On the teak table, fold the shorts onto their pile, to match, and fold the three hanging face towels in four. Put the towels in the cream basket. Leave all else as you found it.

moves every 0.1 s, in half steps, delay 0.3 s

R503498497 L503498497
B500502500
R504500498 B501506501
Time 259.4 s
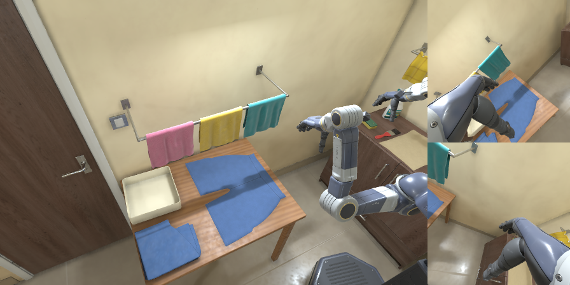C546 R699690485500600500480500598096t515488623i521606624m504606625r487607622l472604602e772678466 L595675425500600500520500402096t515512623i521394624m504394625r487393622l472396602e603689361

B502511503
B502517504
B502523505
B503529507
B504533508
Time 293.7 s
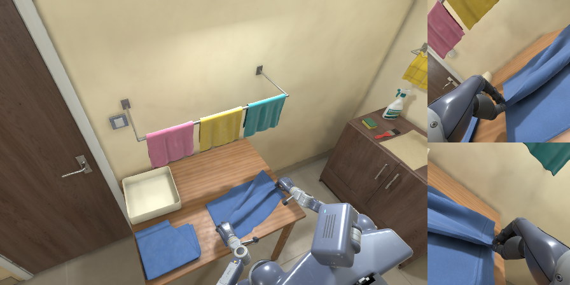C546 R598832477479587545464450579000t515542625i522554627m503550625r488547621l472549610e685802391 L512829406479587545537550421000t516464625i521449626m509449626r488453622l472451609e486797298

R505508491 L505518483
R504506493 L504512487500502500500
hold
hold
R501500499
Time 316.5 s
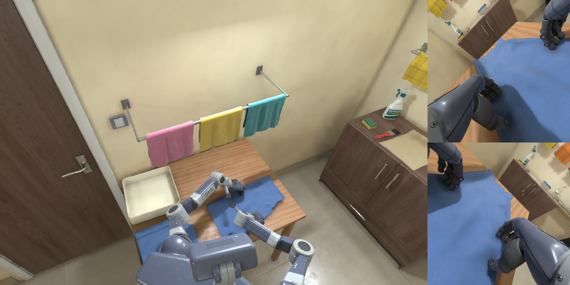C546 R553839420501600502581498559051t514510624i521576626m504577625r487573621l472589609e592781355 L532840466502600500405502470052t515491624i521425625m504424625r488426622l472426609e452790405

Ri500494500m500494500r500495500 Lt500494500i500506500m500505500r500506500l500505500
Rt500505500i500493499m500494499r500495500 Lt500493500i500506500m500505500r500506500l500505500
Rt500506500i500493499m499494499r500495500 Lt500493500i500506500m500505500r500506500l500505500
Ri500494500m499495500r500495500 Lt500493500i500507500m500505500r500506500l500505500
Rt500506500i500495500m500495500r500495500 Lt500492500i500507500m500506500r500506500l500505500
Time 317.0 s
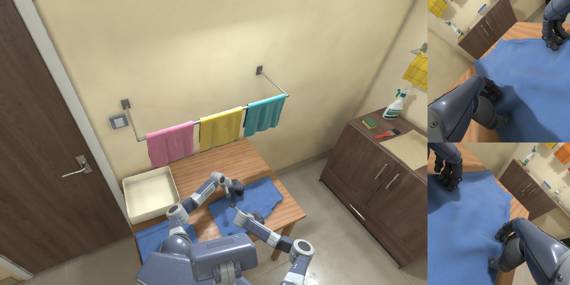C546 R553839420501600502581498559040t515514624i521569626m505570626r488565621l472590609e592781355 L532839466502600500404502470041t515487625i521430626m504430625r488434622l472434609e452790405

Rt500506500i500495500m500495500r500495500 Lt500492500i500508500m500506500r500506500l500505500
Rt500506500i500494500m500495500r500495500 Lt500492500i500508499m500506500r500506499l500506500
Rt500507500i500494500m500495500r500495500 Lt500491500i500509499m500506500r500506499l501506500
Rt500507500i500494500m500494500r500495500 Lt500491499i499509499m500506499r500506500l501506500
Rt500507500i500493500m500494500r500495500 Lt500490499i499508499m500506499r500505500l500506500
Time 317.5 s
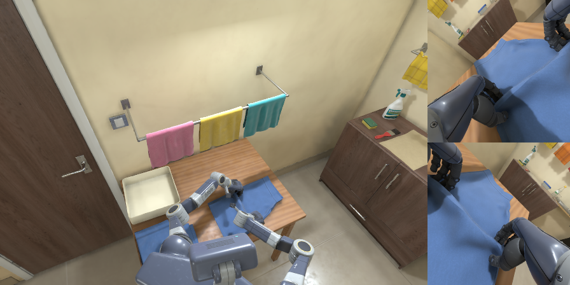C546 R552839420501600502581498559029t515518625i521561626m504563625r488558622l472590609e592781355 L532839466502600500405502470026t515479625i521439627m504438626r487443622l472442609e452790405

Rt500508499i500493499m500494499r500495500 Lt501490499i500508498m500506499r500505500
Rt500509499i500492498m500493499r500495500 Lt501496499i500508498m500505500
Ri500493498m500494499 Lm500505500
Rt501502500m500495500 Lm500505500
Rm500494500 Lm500506500
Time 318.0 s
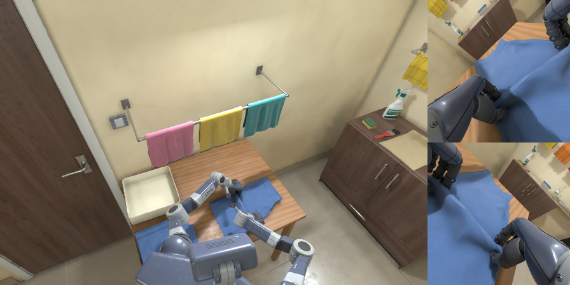C546 R553839420501600502581498559015t514524625i521553626m504555626r488550622l472590609e592781355 L532839466502600500404502470009t515471625i522448626m504446625r487451622l472450609e452790405

Rt501510498i499496499m500498499 Lt501488498i499505498m500502499
Rt502526492i498489495m501495496 Lt502473492i498512495m501505496
Rt504538485i497482491m501491494l501499500 Lt504461484i497519490m501508494
Rt505538483i497479489m501490494 Lt505460481i498522489m501510494
Ri497479490l500498500
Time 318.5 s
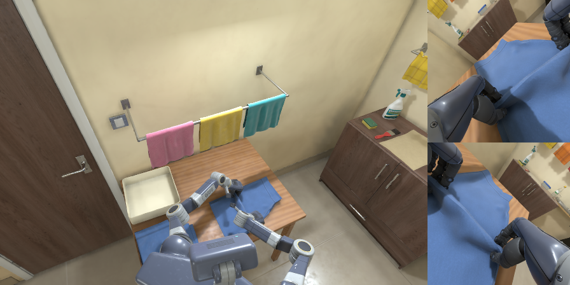C546 R553839420501600502581498559008t515527625i521550625m504550626r488547622l472590609e592781355 L532839466502600500404502471006t515472625i521451625m504450626r487453622l472451609e452790405

Rm501489494l500498501 Lm500510495
Rt504536483i497478489l500498501 Lt505461481i497523488m500511495
Rt504537482i497477488m502488494
Rl500501500 Lt505460481
R500506494m503488494 Lm502511495
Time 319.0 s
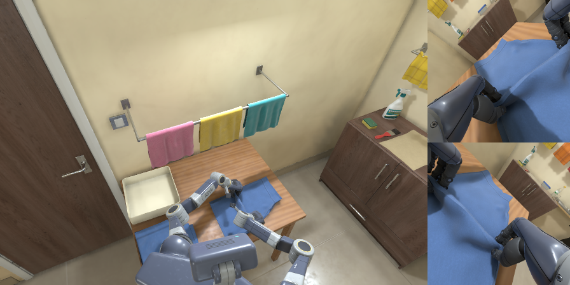C546 R553839420501600502581498559003t515531624i522550625m502550625r488547622l472588610e592781355 L532839466502600500404502470003t515469624i521450625m503451624r487452622l472451609e452790405

Rm500487494
hold
hold
Lm500511494
hold
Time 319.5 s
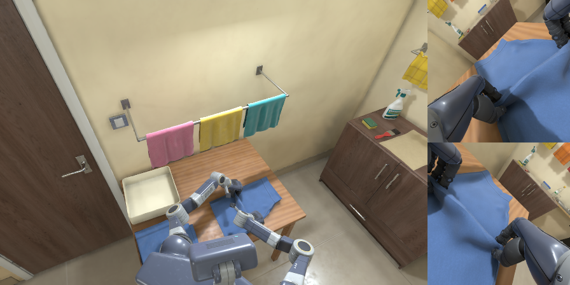C546 R553839420501600502581498559003t515531624i521550625m505550626r488547622l472588610e592781355 L532839466502600501405502470003t515469624i522450625m505451625r487452622l472451609e452790405

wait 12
R498502496 L500500497
R498494496 L500494497500500500500
R498482496500498500500e504486504 L499482499
R501468496 L499466499
R501456496501498499500 L500454497501498499500e490478510
R500450494 L500448497
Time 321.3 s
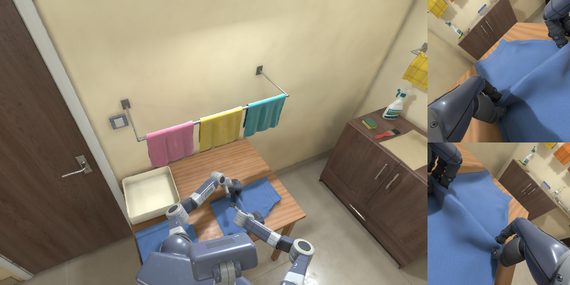C546 R552838420501600502581498559003t515531624i521549625m508550626r488547622l472588610e592781355 L532839466502600501404502470003t515469624i522450625m506451625r487452622l472451609e452790405

R500448497500498497500 L500446497501498499500
R500450497500498497500 L499448499501498499500
R500448497501498499500e504474507 L499448499500498497500
R501450496501498499500e506472505 L500450497500498497500
R501454496e503476506 L500454497
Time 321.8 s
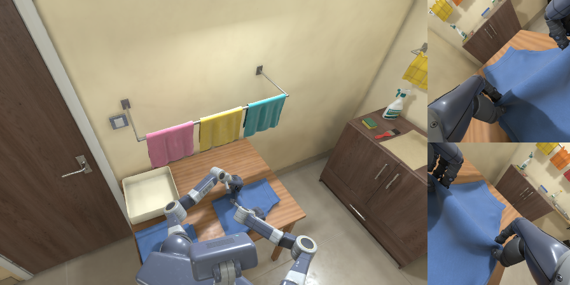C546 R553826420503600502580496560003t515531624i521549625m508550626r488547622l472588610e593776356 L532826466503600501405503469003t516469624i522450625m506451625r487452622l472451609e449785407

R501462496500498500500 L500460497
R500474497 L501472499500498500500
R501482499 L501482499
hold
hold
